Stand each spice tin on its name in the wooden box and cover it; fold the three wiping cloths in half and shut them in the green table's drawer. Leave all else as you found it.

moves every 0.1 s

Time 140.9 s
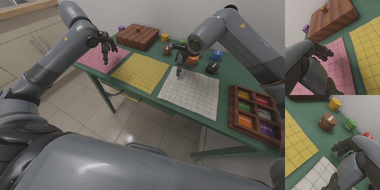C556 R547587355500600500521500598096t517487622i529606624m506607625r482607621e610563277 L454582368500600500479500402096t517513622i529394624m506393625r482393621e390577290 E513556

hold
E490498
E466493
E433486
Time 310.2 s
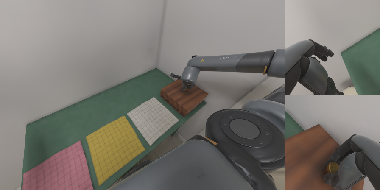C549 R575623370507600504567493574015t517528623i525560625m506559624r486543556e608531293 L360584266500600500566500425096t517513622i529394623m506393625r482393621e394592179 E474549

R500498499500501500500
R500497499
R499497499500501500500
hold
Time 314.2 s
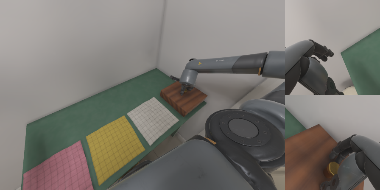C549 R575627370507600504568493573055t517511623i527582625m506582624r487541566e607532296 L360584266500600500566500425096t517513622i529394623m506393625r482393621e394592179 E474549

hold
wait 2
R500495500
R500489500
R499482500
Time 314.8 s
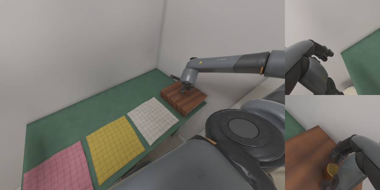C549 R575624370507600504568493573055t517511623i527582625m506582624r487541566e607532295 L360584266500600500566500425096t517513622i529394623m506393625r482393621e394592179 E474549

R498477499
R496474500500499500500
R492475500500498500500
R486481500499494500500
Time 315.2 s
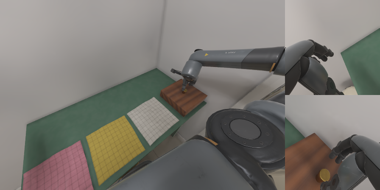C549 R573614370507600504567492574055t517511623i527582625m506582624r487541566e609530290 L360584266500600500566500425096t517513622i529394623m506393625r482393621e394592179 E474549

R479486500499489501500
R474490500499488501500
R471493499499487500500
R470494499499487500500
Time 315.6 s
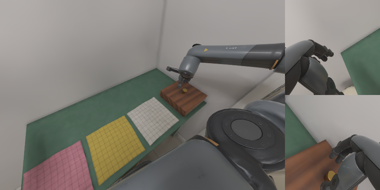C549 R562609370506600504553494585055t517511623i527582625m506582624r487541566e608530291 L360584266500600500566500425096t517513622i529394623m506393625r482393621e394592179 E474549

R469494500500487501500
R470494499499487501500
R470494499499487501500
R470494500499488501500
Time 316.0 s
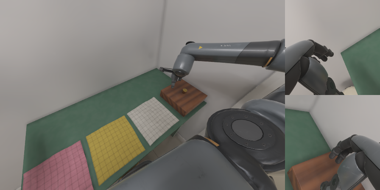C549 R548606369504600503535495594055t517511623i527582625m506582624r487541566e607530295 L360584266500600500566500425096t517513622i529394623m506393625r482393621e394592179 E474549

R470494500499488501500
R471494499500487501500
R471494499500487500500
R470494499499487500500
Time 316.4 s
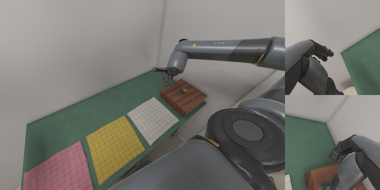C549 R535604369503600503516496599055t517511623i527582625m506582624r487541566e604531300 L361584266500600500566500425096t517513622i529394623m506393625r482393621e394592179 E474549

R470494500499487501500
R471494500499488501500
R470493500499488501500
R470494499499487501500
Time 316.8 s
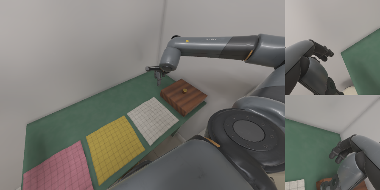C549 R522601369502600502497498600055t517511623i527582625m506582624r487541566e601532306 L360584266500600500566500425096t517513622i529394623m506393625r482393621e394592179 E474549

R470494499500487501500e489498513
R470494499500487501500
R470493499499487500500
R471494500499487500500
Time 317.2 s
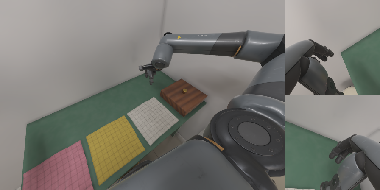C549 R508598368501600501477499597055t517511623i527582625m506582624r487541566e595532312 L361584266500600500566500425096t517513622i529394623m506393625r482393621e394592179 E474549

R471494500499488501500
R474495499499489501500
R477495499500490501500
R483496500500493501500
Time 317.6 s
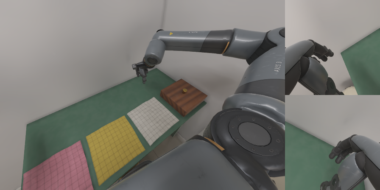C549 R497596368501600500460500592055t517511623i527582625m506582624r487541566e590533318 L361584266500600500566500425096t517513622i529394623m506393625r482393621e394592179 E474549

R488497500500495501500
hold
R499500500
hold
hold
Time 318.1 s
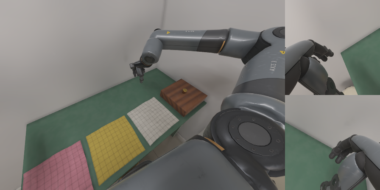C549 R493595368500600500456500590055t517511623i527582625m506582624r487541566e589533319 L361584266500600500566500425096t517513622i529394623m506393625r482393621e394592179 E474549

hold
hold
R501500500
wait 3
B497500503
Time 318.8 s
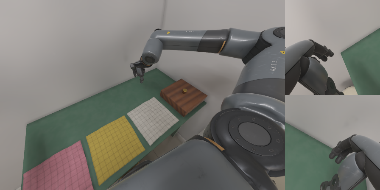C549 R494595368500600500456500590055t517511623i527582625m506582624r487541566e589533319 L361584266500600500566500425096t517513622i529394623m506393625r482393621e394592179 E474549

B487500510
B474500521
R501498496 L501498495 B461499532
B451498540
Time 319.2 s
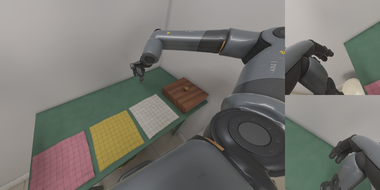C549 R494596368500600500456500590055t517511623i527582625m506582624r487541566e589533319 L360584265500600499566499425096t517513622i529394623m506393625r482393621e392592183 E474549

R500498496 L501499495 B444498545
B440497545
R501500501 B439497546
B443498544
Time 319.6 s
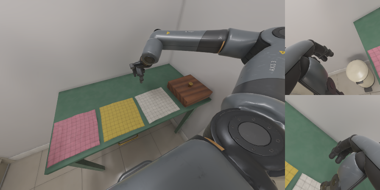C549 R493595368500600500456500590055t517511623i527582625m506582624r487541566e589533321 L360584266500600500566500425096t517513622i529394623m506393625r482393621e392592184 E474549

B449498538
L500500502 B458499532
B469499524
B482499513
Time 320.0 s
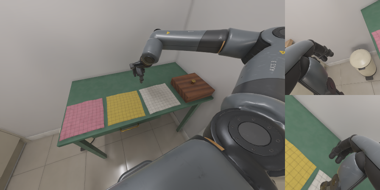C549 R493595368500600500456499590055t517511623i527582625m506582624r487541566e588533321 L360584266500600500566500425096t517513622i529394623m506393625r482393621e393592181 E474549

R501502504 L500501505 B492500503
B490500495
R500502502 B478500491
B464500487
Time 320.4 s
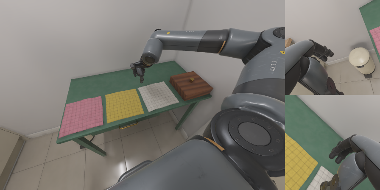C549 R494596367500600499456501590055t517511623i527582625m506582624r487541566e589533319 L361585265501600499566499425096t517513622i529394623m506393625r482393621e394592178 E474549

B453501482
B445501479
L501499499 B440501478
B439501479
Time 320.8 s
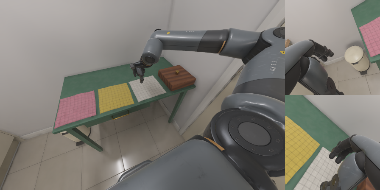C549 R494595368500600500456500590055t517511623i527582625m506582624r487541566e586533323 L361584266500600500566500425096t517513622i529394623m506393625r482393621e392592181 E474549

B441501479
B447501481
B455501484
B466500488
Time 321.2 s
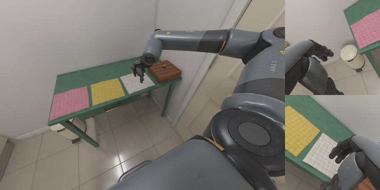C549 R493595368499600500456499590055t517511623i527582625m506582624r487541566e587533322 L360583266500600500566500425096t517513622i529394623m506393625r482393621e392592181 E474549

B478500494
B491500498
hold
hold
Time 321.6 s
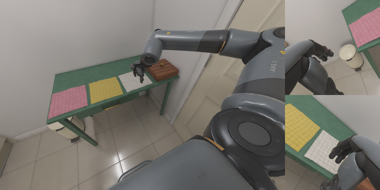C549 R494595368500600500456500590055t517511623i527582625m506582624r487541566e589533319 L361584266500600500566500425096t517513622i529394623m506393625r482393621e394592179 E474549

hold
hold
hold
L500500499
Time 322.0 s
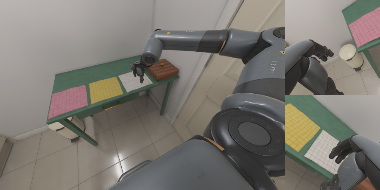C549 R494595368500600500456500590055t517511623i527582625m506582624r487541566e589533319 L361584266500600500566500425096t517513622i529394623m506393625r482393621e393592179 E474549

hold
hold
hold
hold
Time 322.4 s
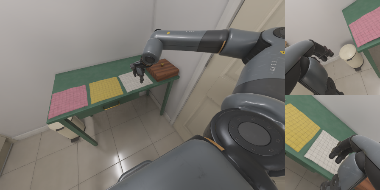C549 R494595368500600500456500590055t517511623i527582625m506582624r487541566e589533319 L361584266500600500566500425096t517513622i529394623m506393625r482393621e394592179 E474549

R500504500e500504500 L500504500e500504500
R500512500e500512500 L500512500e500512500
R500520500e500519500 L500519500e500519500
R500524500e500522500 L500524500e502522499
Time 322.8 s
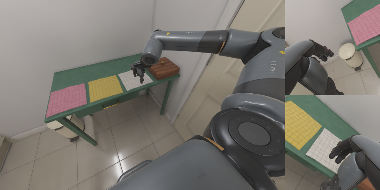C549 R494596368500600500456500590055t517511623i527582625m506582624r487541566e589532319 L361584266500600500566500425096t517513622i529394623m506393625r482393621e394591179 E474549

R500525500e500522501 L500525500e503522498
R500521500e500520500 L500522500e501520499
R500520500e500520500 L500520500e500520500
R500519500e500520500 L500519500e500520500
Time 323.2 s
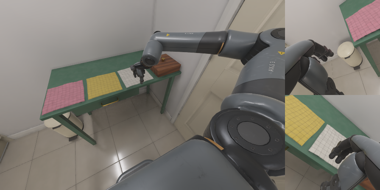C549 R494597368500600500456500590055t517511623i527582625m506582624r487541566e589533319 L360586266500600500566500425096t517513622i529394623m506393625r482393621e395592178 E474549

R500518500e500519500 L500518500e500519500
R500518500e500518500 L500518500e500519500
R500516500e500517499 L500516500e498518501
R500509500e501514499 L500509500e496513502
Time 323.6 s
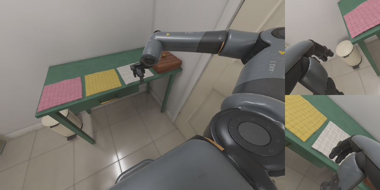C549 R494596368500600500456500590055t517511623i527582625m506582624r487541566e589532319 L361585266501600500566499425096t517513622i529394623m506393625r482393621e394592178 E474549

hold
hold
hold
hold
hold
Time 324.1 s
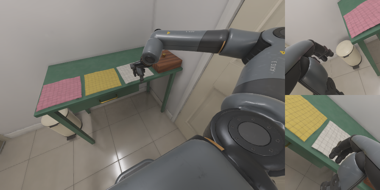C549 R494595368500600500456500590055t517511623i527582625m506582624r487541566e589533319 L360584266500600500566500425096t517513622i529394623m506393625r482393621e393592179 E474549

E511500
E535500
E565500
E586500
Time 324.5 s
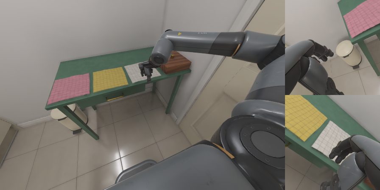C549 R510595368500600500468500595055t517511623i527582625m506582624r487541566e599533307 L366584283500600500556500417096t517513622i529394623m506393625r482393621e388592192 E481549

E587500
E565500
hold
hold
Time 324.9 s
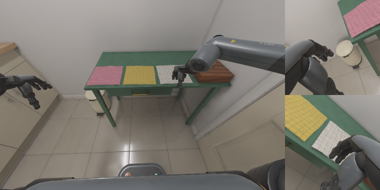C549 R552595358500600500498500600055t517511623i527582625m506582624r487541566e617533274 L388584321500600500528500404096t517513622i529394623m506393625r482393621e381592228 E499549

hold
hold
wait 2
L501500500r500501500
L505502502501501500500t500495502i499506501m500506500r501506500
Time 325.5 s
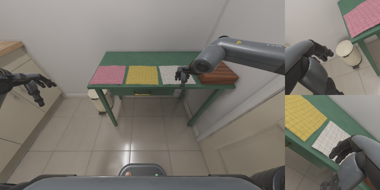C549 R554595357500600500500500600055t517511623i527582625m506582624r487541566e618533272 L389584323500600500527500404096t517513622i529394623m506393625r482393621e381592230 E500549

L510505505503502500500t500489502i499511501m500512500r501512500
L516509508505502501500i499511501m500512500r501512500
L522512511507503501500t500489500i499512500m500512500r501512500
L527515513509504501500t500490500i499512500m500512500r501512500
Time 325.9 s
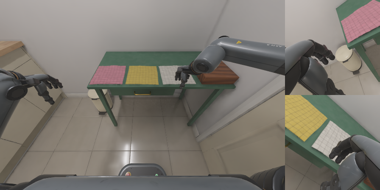C549 R554595357500600500500500600055t517511623i527582625m506582624r487541566e618533272 L396588327499600507523507403078t517501624i528407625m506406625r483407621e383595229 E500549

L528516514509504501500t500490500i499511500m500512500r501512500e514521500
L521512512508503501500t500488500i499511500m500512500r501512500e539549521
R500500500 L517509510506503500500t500489500i499512500m500512500r501512500e559562535
L517508508504503500500t500490500i499510500m500510500r501506500e559548532
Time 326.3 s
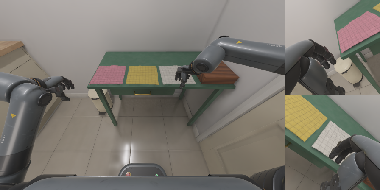C549 R554595357500600500500500600055t517511623i527582625m506582624r487541566e618533272 L406593333499598518518518403050t517488624i526422625m506421625r485422621e398612237 E500549

L516507507503502501500t500491500i500505500m500505500r500505500e546529520
L518509508505502501500t500499500i500502500r500503500e538520509
L523513512507503501500t501486497i499510498m500505499e530515496
L528516515509504501500t500498500i500501500m500502500e522510487
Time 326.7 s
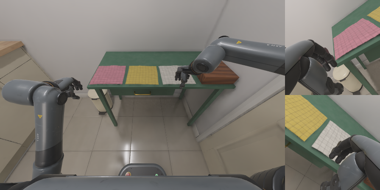C549 R554595357500600500500500600055t517511623i527582625m506582624r487541566e618533272 L414598337498597526514526404035t517480624i526429625m506427625r485427621e416623241 E500549

L531517516509505501500t500490498i500505499m500503499e518507482
L531518515510505501500t499504501i500495501m500499501e516506482
L531518515510505501500m500499500e516505483
L531518515510505501500
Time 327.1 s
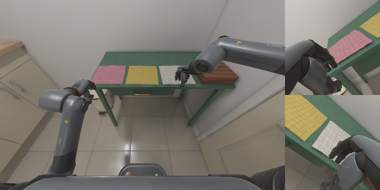C549 R554595357500600500500500600055t517511623i527582625m506582624r487541566e618533272 L428606345498592540506540408031t517477623i526429625m506429625r485427621e423626234 E500549

L531517514510504501500t500502500i500499500
L532517512510503501500
L533517510511502500500e515502485
L534517508511501500500e508500484
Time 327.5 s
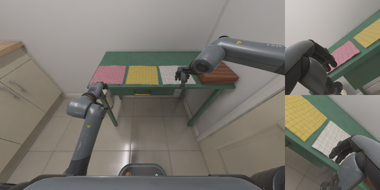C549 R554595357500600500500500600055t517511623i527582625m506582624r487541566e618533272 L442613351499585553501553415034t517479623i526428625m506428624r485427621e431627228 E500549

L534517507512500500500e508499486
L534516505512500500500e513500487
L535516504512500500500e520501488
L534515504512500500500e528500490
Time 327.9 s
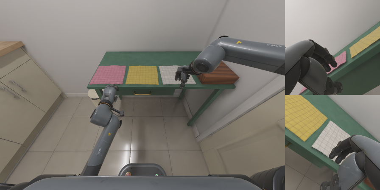C549 R554595357500600500500500600055t517511623i527582625m506582624r487541566e618533272 L457620354499574567501567426034t517479623i526428625m506428624r485427621e437627222 E500549

L532515504511500500500e536499490
L529512504511500500500e544497491
L525510504509501500500e538496494
L522511503506501500500e509499501
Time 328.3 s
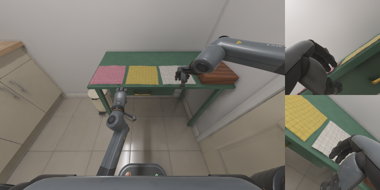C549 R554596357500600500500500600055t517511623i527582625m506582624r487541566e618533272 L470626356499563578501578437034t517479623i526428625m506428624r485427621e454626218 E500549

L519511502506501500500e476504509
L520510502507501499500e458506518
L527512503509501499500e453505531
L533515504511500500500e460502540
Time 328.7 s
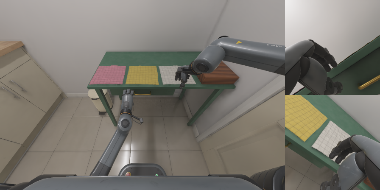C549 R554595357500600500500500600055t517511623i527582625m506582624r487541566e618533272 L481631357499555583501583445034t517479623i526428625m506428624r485427621e440628226 E500549

L536517504512500500500e474500544
L536517504512501499500e489498544
L533517506511501499500e504498539
L529516509510500500500
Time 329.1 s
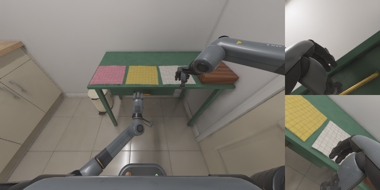C549 R554596357500600500500500600055t517511623i527582625m506582624r487541566e618533272 L495638360499539592501592461034t517479623i526428625m506428624r485427621e434628245 E500549

L519513516
L509510520501501500500
L503507518
L500505513
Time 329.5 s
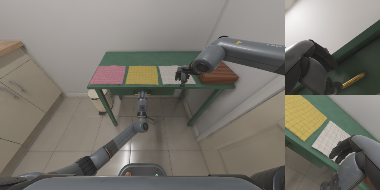C549 R554596357500600500500500600055t517511623i527582625m506582624r487541566e618533272 L500643368499534594501594466034t517479623i526428625m506428624r485427621e439626256 E500549

L499502507
hold
hold
hold
L500500500
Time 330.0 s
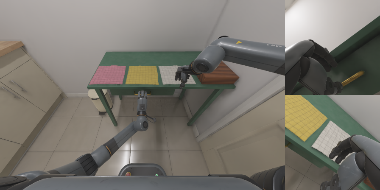C549 R554596357500600500500500600055t517511623i527582625m506582624r487541566e618533272 L500644369499534594501594466034t517479623i526428625m506428624r485427621e440626257 E500549

L500502501
L500504503
L499505503
L499505503
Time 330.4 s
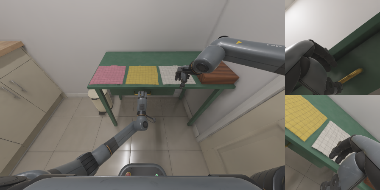C549 R554596357500600500500500600055t517511623i527582625m506582624r487541566e618533272 L500645371499534594501594466034t517479623i526428625m506428624r485427621e440625258 E500549

L499505503
L500504503
L500504503
L499504504
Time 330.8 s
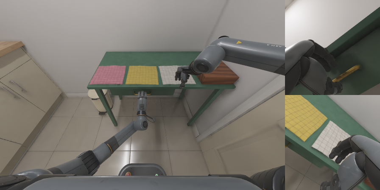C549 R554596357500600500500500600055t517511623i527582625m506582624r487541566e618533272 L499647372499534594501594466034t517479623i526428625m506428624r485427621e441625260 E500549

L499503504
L500502504
L500502505
L500502506
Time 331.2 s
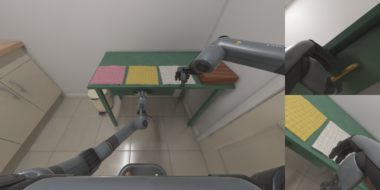C549 R554596357500600500500500600055t517511623i527582625m506582624r487541566e618533272 L499648374499534594501594466034t517479623i526428625m506428624r485427621e442624262 E500549

L500502505
L500502505
L500502505
L500502505
